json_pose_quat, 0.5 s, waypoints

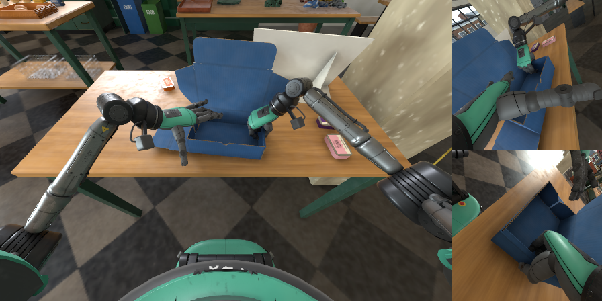R 520 -126 822, 8 -16 -98, 3 99 -16, 1, tips 17 32 123, 17 50 122, 6 46 63, -10 44 57, -22 42 51. L 449 96 895, 10 -17 -98, -52 83 -20, 96, tips 118 6 48, 17 -152 83, 4 -152 101, -21 -142 98, -37 -137 57. Base. Head 0 46. Camera 142 0 1263, 58 0 -81, 0 -100 0
{"right": {"position": [0.520, -0.126, 0.822], "rotation": [0.041, 0.013, 0.996, -0.081], "gripper": 0.001, "thumb": [0.017, 0.032, 0.123], "index": [0.017, 0.050, 0.122], "middle": [0.006, 0.046, 0.063], "ring": [-0.010, 0.044, 0.057], "little": [-0.022, 0.042, 0.051]}, "left": {"position": [0.449, 0.096, 0.895], "rotation": [0.023, -0.277, 0.956, -0.096], "gripper": 0.096, "thumb": [0.118, 0.006, 0.048], "index": [0.017, -0.152, 0.083], "middle": [0.004, -0.152, 0.101], "ring": [-0.021, -0.142, 0.098], "little": [-0.037, -0.137, 0.057]}, "base": [0.000, 0.000, 0.000], "head": [-0.001, 0.801]}

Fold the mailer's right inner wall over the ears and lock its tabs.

{"right": {"position": [0.520, -0.127, 0.821], "rotation": [0.041, 0.014, 0.996, -0.079], "gripper": 0.000, "thumb": [0.024, 0.073, 0.100], "index": [0.021, 0.032, 0.112], "middle": [0.006, 0.045, 0.062], "ring": [-0.010, 0.044, 0.056]}, "left": {"position": [0.439, 0.082, 0.920], "rotation": [0.050, -0.357, 0.932, -0.025], "thumb": [0.118, 0.007, 0.048], "index": [0.016, -0.152, 0.083], "middle": [0.005, -0.153, 0.100], "little": [-0.037, -0.138, 0.057]}}
